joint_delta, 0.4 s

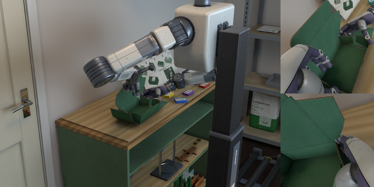R joints -14 29 -21 98 85 -27 5, 400 -99 61, -3 88 -47, 99 -3 -11, 96, tips 16 -33 110, 21 125 111, 4 126 112, -12 126 109, -30 122 88. L joints 55 60 -99 134 21 -39 62, 343 90 174, -8 -23 -97, -78 62 -8, 40, tips 15 -20 124, 24 -75 125, 6 -75 125, -9 -40 66, -21 -39 59. Torso joints 889. Base. Camera -677 1542 903, 53 -76 -38, -82 -57 0

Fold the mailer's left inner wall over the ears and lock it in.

R496495502493515503472500t491508504i499498501m499496502r500500500l500500499 L639602326427604840263502t500502500i500500500m500500500r499500500l500500501 B500500500
